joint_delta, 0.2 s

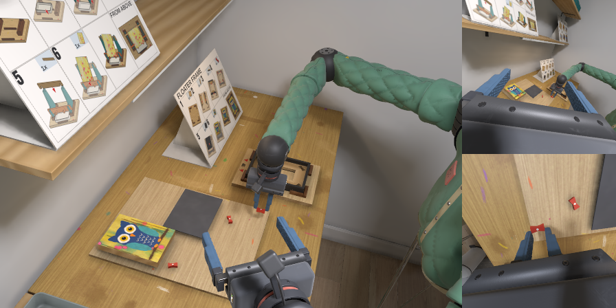R joints 82 38 -97 121 -102 84 -9, 607 -51 77, 0 0 -100, 100 6 0, 25. L joints 23 40 37 123 -72 85 -14, 568 486 507, 56 -83 -7, -82 -56 6, 110. Torso joints 672. Base. Camera 504 957 1008, 17 -78 -60, -95 -28 10

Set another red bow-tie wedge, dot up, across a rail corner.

R513558500541510502387475 L501501499500500500501500 B500500500
